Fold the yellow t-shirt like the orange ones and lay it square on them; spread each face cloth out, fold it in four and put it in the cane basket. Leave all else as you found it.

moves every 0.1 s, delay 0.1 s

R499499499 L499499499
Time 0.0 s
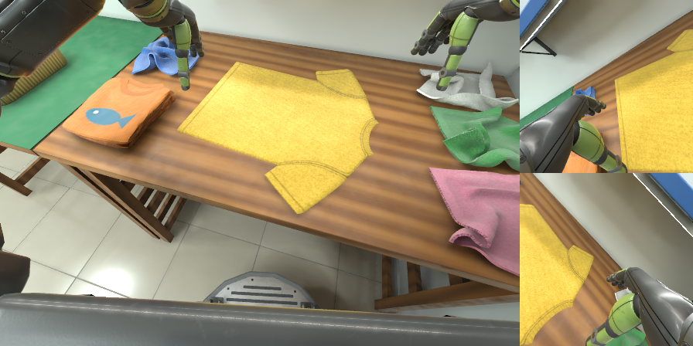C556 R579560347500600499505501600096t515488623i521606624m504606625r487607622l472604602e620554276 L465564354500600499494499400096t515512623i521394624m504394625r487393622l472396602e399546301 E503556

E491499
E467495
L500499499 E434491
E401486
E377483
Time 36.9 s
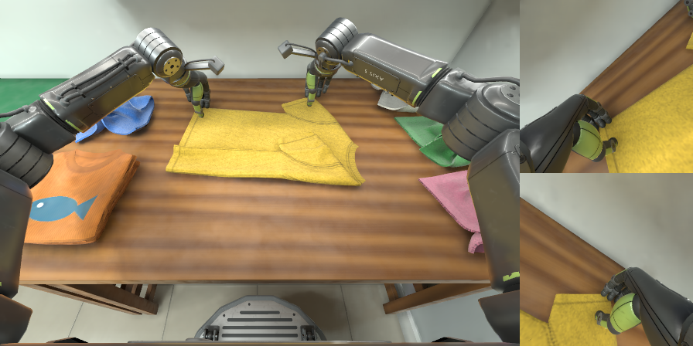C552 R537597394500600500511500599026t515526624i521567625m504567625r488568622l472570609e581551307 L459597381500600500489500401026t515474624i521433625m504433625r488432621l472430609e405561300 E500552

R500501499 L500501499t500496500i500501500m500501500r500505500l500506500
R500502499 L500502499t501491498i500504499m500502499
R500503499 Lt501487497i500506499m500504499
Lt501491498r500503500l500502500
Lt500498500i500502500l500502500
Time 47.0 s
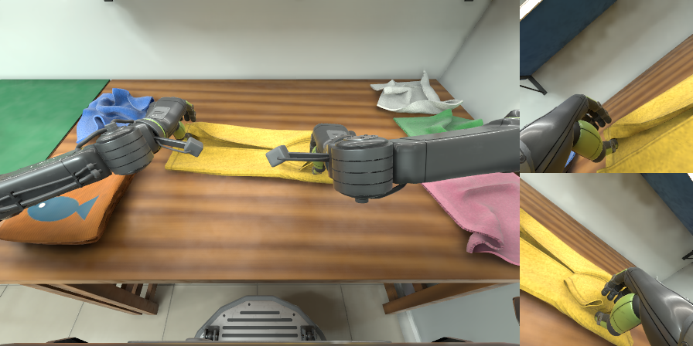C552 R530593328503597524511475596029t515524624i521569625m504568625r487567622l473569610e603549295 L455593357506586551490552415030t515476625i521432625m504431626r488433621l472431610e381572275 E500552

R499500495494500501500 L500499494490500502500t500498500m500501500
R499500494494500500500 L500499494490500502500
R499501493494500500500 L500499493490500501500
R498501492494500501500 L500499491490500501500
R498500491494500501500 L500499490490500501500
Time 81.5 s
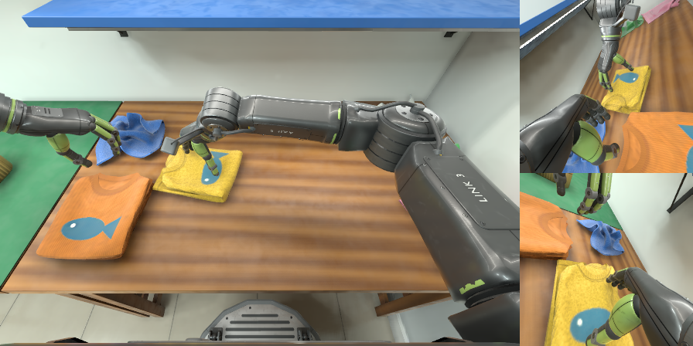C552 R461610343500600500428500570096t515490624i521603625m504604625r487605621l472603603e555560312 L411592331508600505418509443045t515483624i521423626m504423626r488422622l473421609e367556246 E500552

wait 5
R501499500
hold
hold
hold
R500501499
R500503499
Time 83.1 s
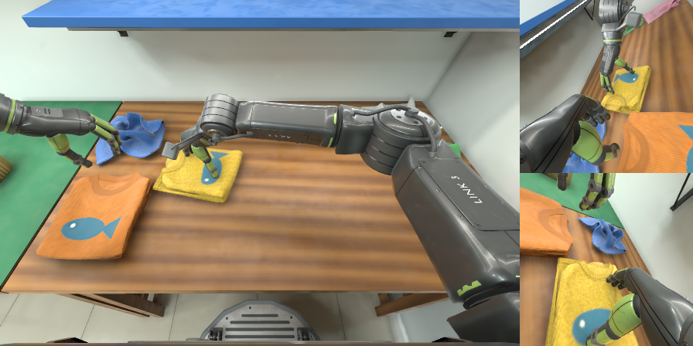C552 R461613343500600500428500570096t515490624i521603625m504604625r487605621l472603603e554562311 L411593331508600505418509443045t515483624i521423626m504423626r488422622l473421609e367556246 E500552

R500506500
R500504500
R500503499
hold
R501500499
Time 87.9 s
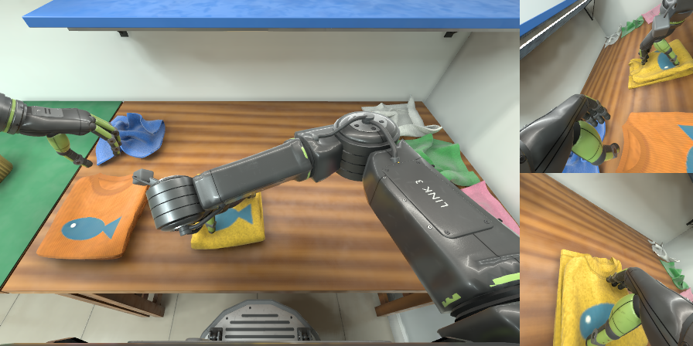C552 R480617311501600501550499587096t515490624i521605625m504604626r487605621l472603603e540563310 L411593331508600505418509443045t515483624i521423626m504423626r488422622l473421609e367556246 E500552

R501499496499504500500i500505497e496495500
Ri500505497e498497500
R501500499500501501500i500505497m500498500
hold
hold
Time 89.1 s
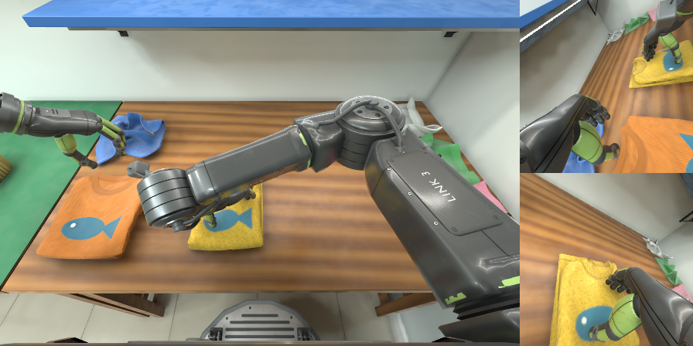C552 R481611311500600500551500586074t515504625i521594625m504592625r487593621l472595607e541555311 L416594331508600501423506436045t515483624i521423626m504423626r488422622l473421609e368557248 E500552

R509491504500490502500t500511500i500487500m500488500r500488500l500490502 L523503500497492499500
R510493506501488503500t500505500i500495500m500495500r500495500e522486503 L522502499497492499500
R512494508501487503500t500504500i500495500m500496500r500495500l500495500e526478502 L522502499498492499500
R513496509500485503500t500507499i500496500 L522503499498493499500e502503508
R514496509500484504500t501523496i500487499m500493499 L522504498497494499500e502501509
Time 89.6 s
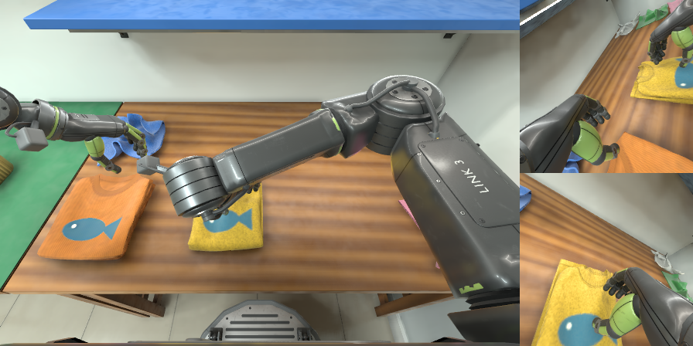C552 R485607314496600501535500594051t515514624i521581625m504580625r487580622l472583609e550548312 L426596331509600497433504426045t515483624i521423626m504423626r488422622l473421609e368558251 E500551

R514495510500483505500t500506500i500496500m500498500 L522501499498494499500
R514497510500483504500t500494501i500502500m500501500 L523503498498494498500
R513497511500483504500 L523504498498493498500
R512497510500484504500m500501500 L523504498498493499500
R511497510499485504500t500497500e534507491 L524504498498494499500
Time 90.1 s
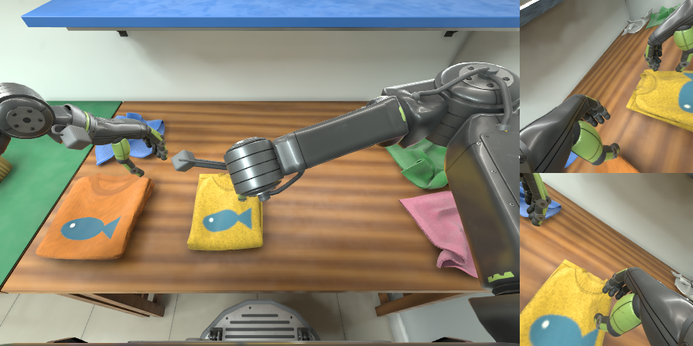C552 R491606320489599498503502600042t515520624i521576625m504577625r487578622l472580609e570545310 L438598331512599494443502418045t515483624i521423626m504423626r488422622l473421609e370560256 E500552

R509498510499486504500e531510491 L525505498498494499500e507506516
R506499510499488504500 L526506498498493499500e508507516
R504499509499490503500 L526506499498493499500e510507518
R502503508499491502500 L527512498497492499500e511510520
R501503508499492502500 L528513498497492499500
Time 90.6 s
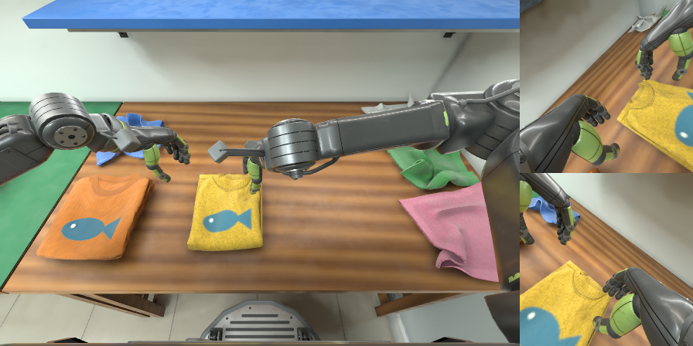C552 R494606326484598492477504597045t515517624i521577625m504577625r487578622l472580609e586549305 L453603330515598491455499411045t515483624i521423626m504423626r488422622l473421609e375565268 E500552

R502504506499493502500 L526512498498493499500
R502504505500495502500 L524512498498495500500
R501504503500497501500 L518509498499496500500
R500502502500498500500 L513506499499497500500
R500500501500499500500 L507503499
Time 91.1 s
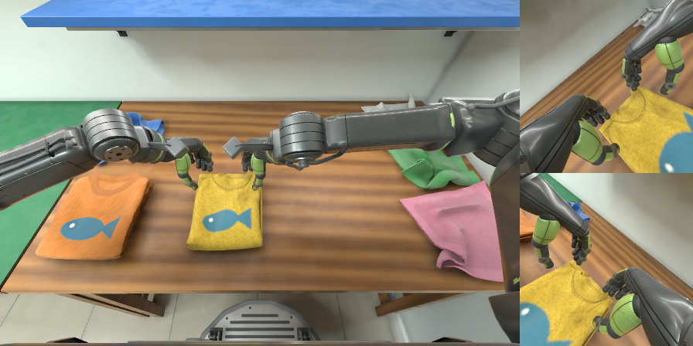C552 R495608329482598489467504594045t515517624i521577625m504577625r487578622l472580609e588551304 L464608329517598489465496407045t515483624i521423626m504423626r488422622l473421609e380569275 E500552

hold
R501499499 L500499499
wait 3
L500499499
hold
L500499499
hold
hold
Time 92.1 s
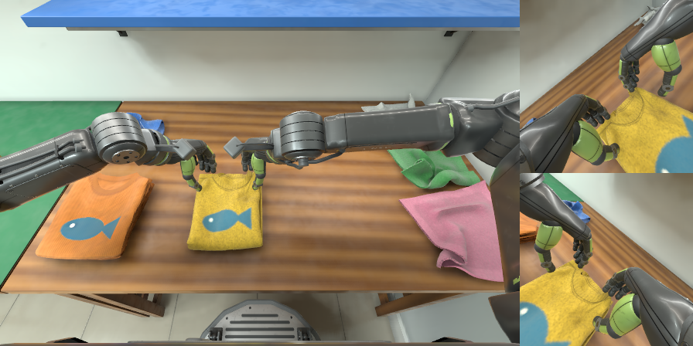C552 R495608329482598489466504594045t515517624i521577625m504577625r487578622l472580609e588551304 L466609329518598488466495406045t515483624i521423626m504423626r488422622l473421609e381570276 E500552

R501500499
R500503499 L501502499
R499507499 L502506499
R499510499 L502509499
R499512500 L502510500
R498513499 L502511499
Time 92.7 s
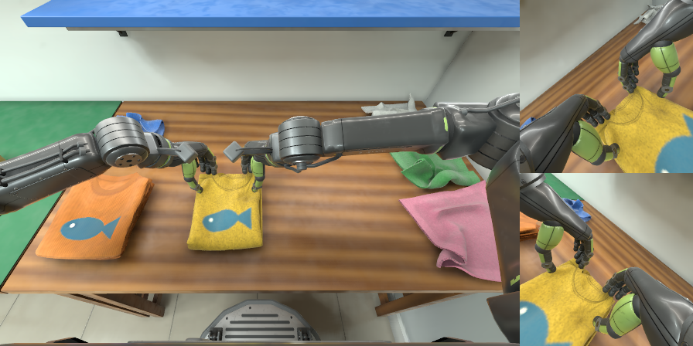C552 R494611329482598489466504594045t515517624i521577625m504577625r487578622l472580609e588553305 L466612329518598489466495406045t515483624i521423626m504423626r488422622l473421609e381572276 E500552

R498512499 L502511499
R499512499 L502510499
R499511500 L502509499
R499509500 L501507499
R500507499 L501506498m500499500
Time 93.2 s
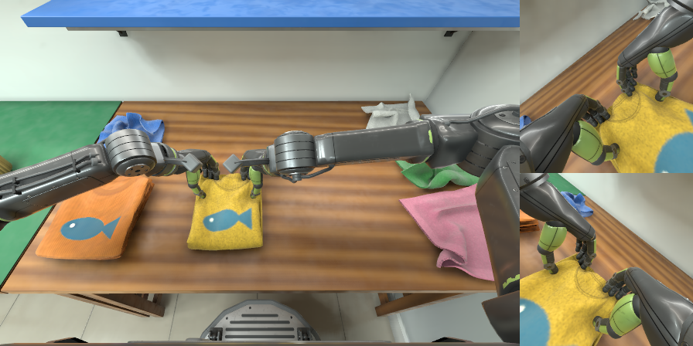C552 R493618329482598489466504594045t515517624i521577625m504577625r487578622l472580609e586557305 L467618329518598489466495406045t515483624i521423626m504423625r488423622l473421609e382574275 E500552

Lt501500500i500500499
R501504498m499503502 L501504499
R501503499 L501503499r499499500
Ri500501501m499503503
R501503499m500504503
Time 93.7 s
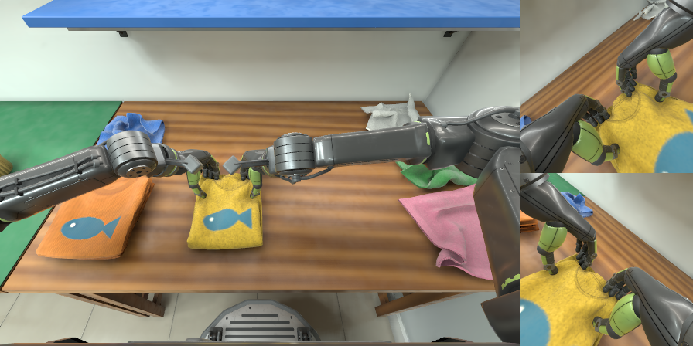C552 R493618330482598490466503594045t515516624i521577625m504575625r487578621l472580609e586558306 L467618330517598489466496406046t515484624i521423625m504423625r487423621l473421609e382575276 E500552

L500502499m500498501
R501503498m500505502 Li500500501r500498500
L500503499m501498501
R501503499m499505502
Rm499505501 Lr500499501
Ri500500499m500506501 Lr500499501
hold
R501502499
Lm499498500
Ri500499500 Li500500499
Rt500505500i500496500m500498501r500495500l500495500 Lt500495500i500506499m499504500r500504500l500504500
R501502498m500496500 L500502498i500505500r500505500
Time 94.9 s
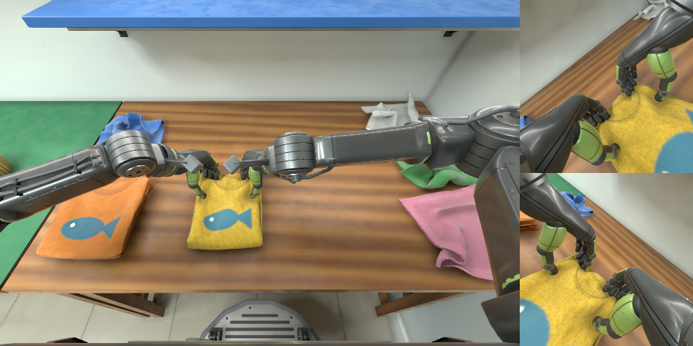C552 R493618330482598490466504594046t515516624i521578625m504578625r487578621l472580609e586557305 L467618330518598489466496406046t515484624i521423626m504423625r488422621l473421609e382575276 E500552

Ri500496500m500495500r500495500l500495500 L500502497t500495500m500504500l500504500
R501503497t500504500i500496500m500495500r500495500l500495500 Lt500495500i500504500m500505500r500505500l500504500
R501502496t499504500i500496500m500496500r500495500l500495500 L500502497i500505500r500505500l500504500
R502502496i500496500m500496500r500495500l500495500 L499502496t500495500i500505500m500504500l500504500
R502502496t500505500i500496501m500496501r500495500l500495500 L499502496t500495500i500505500m500505500r500504500l500504500
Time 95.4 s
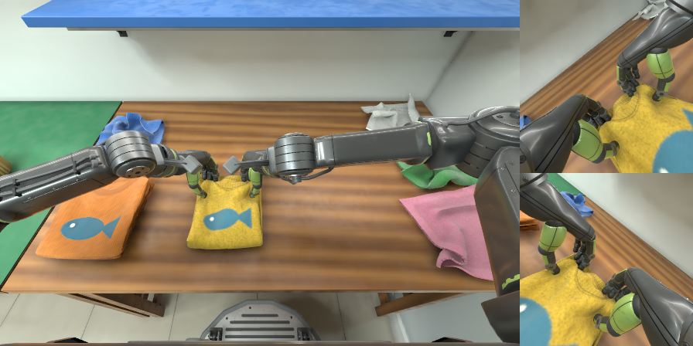C552 R493618329482598490466504594036t515521624i521572625m504572625r487570622l472572609e586557305 L466618329518598489466496406035t515479625i521430625m504429625r488429621l473427609e382574275 E500552

R502503496499500500500t500505500m500496501r500495500l500495500 L500503496t500494500i500506500r500504500l500505500
R502503496t500505500i500495500m500496500r500495500l500495500 L500503496t500494500i500506500m500505501r500504500l500505500
R502503496t500506500i500493500m500495500r500494500l500495500 L499502496t500493499i500506499m500505500r500504500l500505500
R502503496t500506500i500493500m500495500r500494500l500495500 Lt500493500i500507500m500505500r500504500l500505500
R502502496t500507499i500493499r500494500l501494500 L499503497t500493499m500506499r500504500l500505500
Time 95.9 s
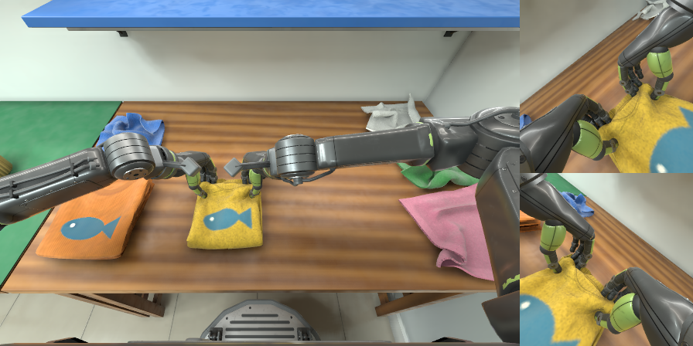C552 R493618328482598489466504594025t516526625i521565626m504566625r487563622l472563609e587558305 L466618328518598489465496406023t515474625i521437626m504435626r488435621l473435609e381574274 E500552

Rt499507499i500492499m500495500r500494499l501494500 L499503496t500493500i500506500m500506500r500504500l500506500
R502503496t499507499i500492499m500495500r500493499l500494500 Lt500497499i500509499m500506500r500504500l500506500
R503503496t499504500m500495500r500494500l500495500 L498502497i500509499m500506499r500504500l500506500
Rt500501500i500492499m499495500r500495500l500495500 L499503497i500509499m500507499r500504500l500506500
Rt500504499i499496499m499499500r501499500 L499503497i499509498m500507499r500504500l500506500
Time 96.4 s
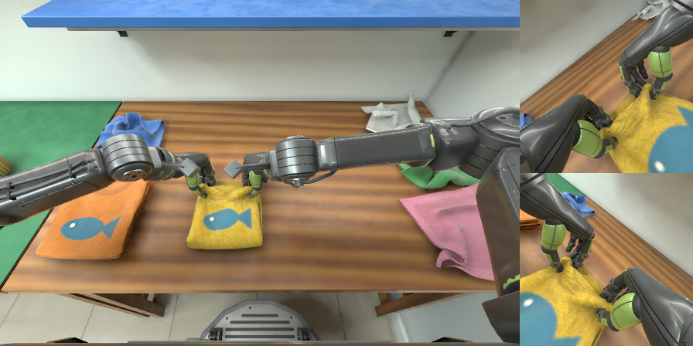C552 R493618327482598489466504594017t515529625i522560626m505562626r487555622l472555609e587558305 L466618327518598489465496406016t516472625i522443627m504440626r488441621l472443610e381574274 E500552

R502503498t501519494i499489496m500495498r501499499l500501500 Li499504498m500506499r500504500l500506500
Rt503535486i498482492m501491496 Lm500507499r500505500
Rt504543478i498476488m501488494 Lm500507499r500505500
Rt504538480m500489495 Lt500484496i499510497m501504498r500507500
Lt502468488i498518493m501508495
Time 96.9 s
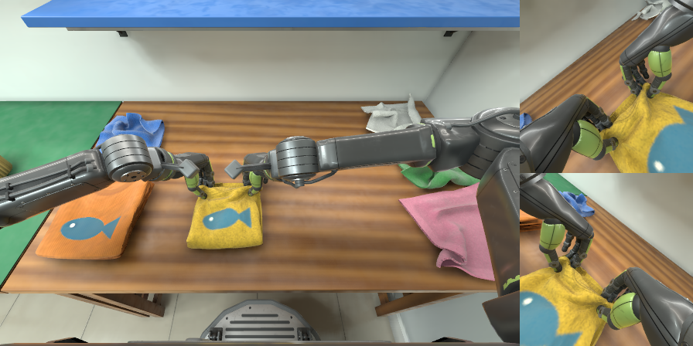C552 R493618327482598489466504594007t517536623i521557626m505559625r488553622l472554609e587558305 L466618327518598489466496406013t516473625i521446626m503446626r488447622l472451610e380574274 E500552

Rt504537480i498475489r500498500l500499500 Lt504456479i498525488m501511493r500504500
Rm501488496 Li499524488
Ri498474488r500497500l500498500 Li501525488m501509495
Rt504537479i499473487 Lt504461479i498527487m501511495
Rt504538479i499472487m500487494r500497500l500498500
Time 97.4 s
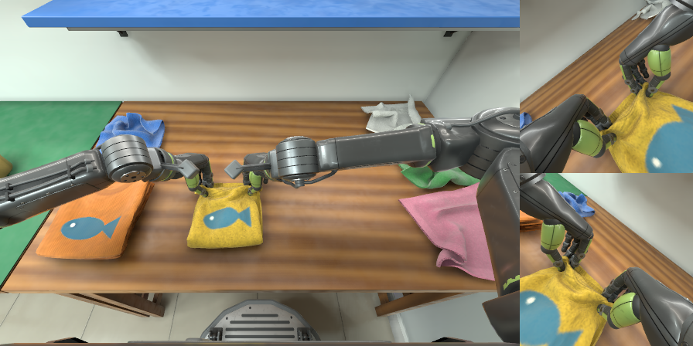C552 R493618327482598489466504594006t517537623i520558626m504559625r488552622l472553609e587558305 L466618327518598489466495406003t517466624i521448626m504449624r488452622l472451610e380574274 E500552

Lt504460479m500512495
L500502499i496527486
Lt504459478
Rm502488495 Lt503458478m503511495
R502501499t504539479 L500500499
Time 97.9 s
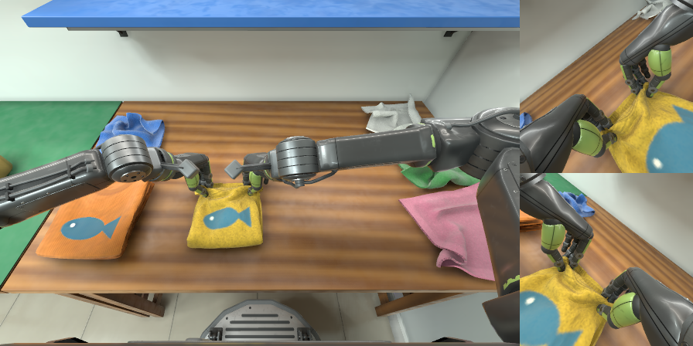C552 R493618327482598489466504594005t517537623i521557627m503558625r487551622l472551609e587558305 L466618327518598489466496406001t518466624i522449626m502451624r488453622l472451610e381574274 E500552

R502497498 L500496498
R502491498 L500491498t503458478
R502485498i498471487m500487494r500498499l501499500 L500485497
R501481497 L500481496
R501480496t503539478m501487494 L500480496
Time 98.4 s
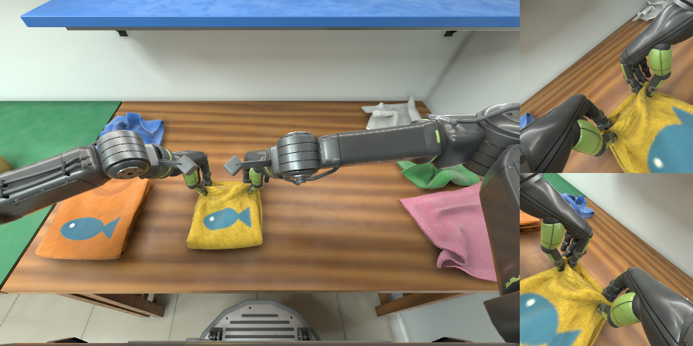C552 R494615326482598489466505594005t517538624i521558627m504558625r487550622l472551609e588555304 L466615326518598488466495406001t518466624i522449626m507451625r488453622l472451610e380573274 E500552

R501480496499500500500m502487494r500498500l500499500 L500480496499500500500
R501480495 L501480495
R501482494499500499500 L501482495499500501500
R501484494499500499500i498471486 L500483495
R501487494 L500487495499500500500
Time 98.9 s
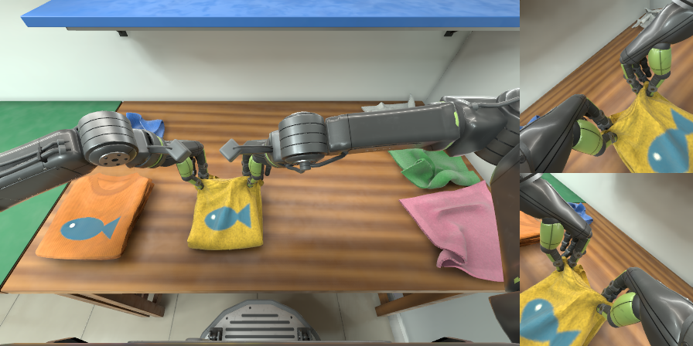C552 R494604324483598488466506594005t517538624i521558627m505558625r487548622l472550610e588548304 L465604324517598487466494406001t518466624i522449626m507451625r488453622l472451610e380568275 E500552

R500490496499500500500 L500490496
R501494497 L501494497499500500500
R501497499 L501497499
hold
hold
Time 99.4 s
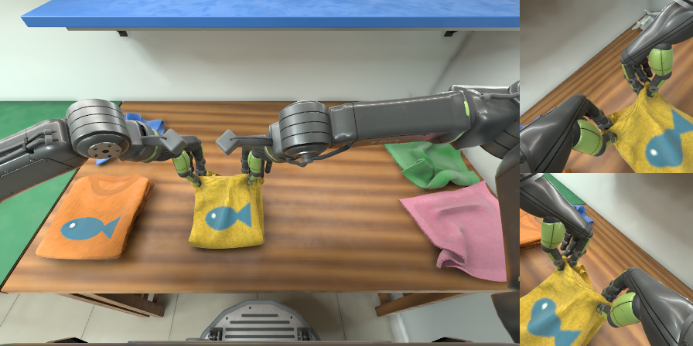C552 R494601323483598486467507594005t518538624i521557627m505558625r487548622l472550610e588547304 L465601323517598486466493406001t518466624i522449626m507451625r488453622l472451610e380567275 E500552

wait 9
R501498499 L500498498
R501494497 L500494497
R501489495 L501489496501500500500
R501483493501499500500 L501483494502500500500
R500478492 L501478492
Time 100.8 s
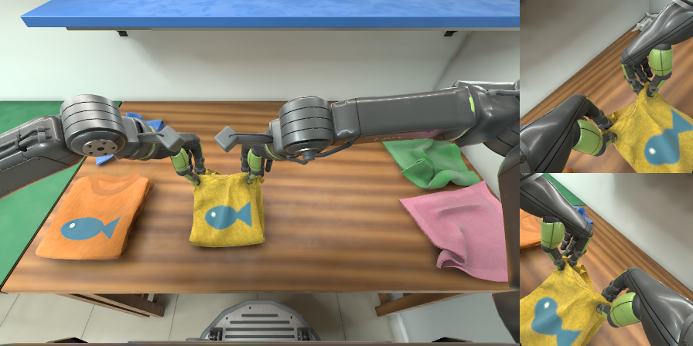C552 R494598321483598487466507594005t518538624i521557627m505558625r487548622l472550610e588545304 L465598322517598487466494406001t518466624i522449626m507451625r488453622l472451610e380566275 E500552

R500476492501500500500 L501476491501500500500
R501476493502500501500 L501476492502500499500
R501476494 L500476494
R501476494501500500500 L500476494501500500500e500486502
R500475495501500500500 L501476495501500500500
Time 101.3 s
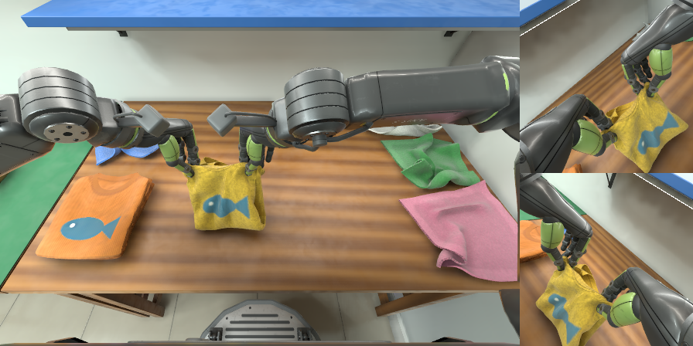C552 R494585318482598489466504594005t518538624i521558627m505558625r487548622l472550610e589539303 L465585318518598490466496406001t518466624i522449626m507451625r488453622l472451610e379562276 E500552

R501476495501500501500 L501476495
R501476496501500501500 L501476496501500499500
R501476496 L501476497502500499500
R501478497501500500500e500485496 L501478497
R501481497 L501481497
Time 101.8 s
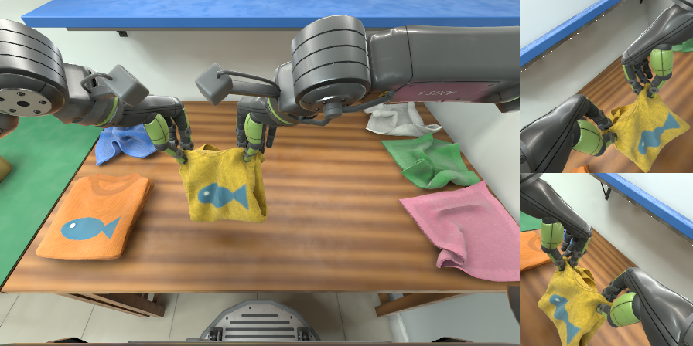C552 R494573317481598491466502594005t518538624i521558627m505558625r487548622l472550610e588532301 L465573317519598492466499406001t518466624i522448626m507451625r488453622l472451610e379556277 E500552

R501485498501500501500 L501485498501501500500
R501490499 L501489498
R501494499
hold
hold
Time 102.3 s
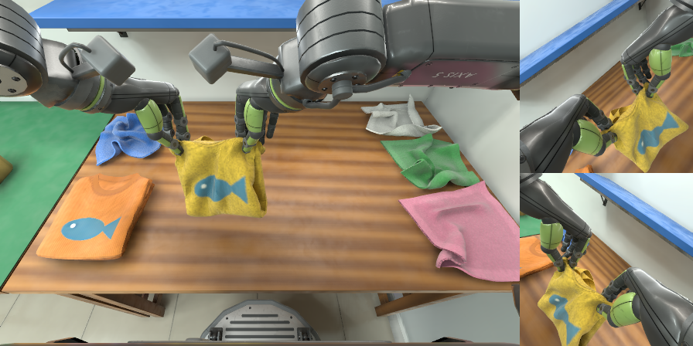C552 R494568316481598492466501594005t518538624i521558627m505558626r487548622l472550610e589528300 L466568316519598493465500406001t518466624i522448626m507451625r488453622l472451610e380553279 E500552

hold
hold
hold
hold
hold
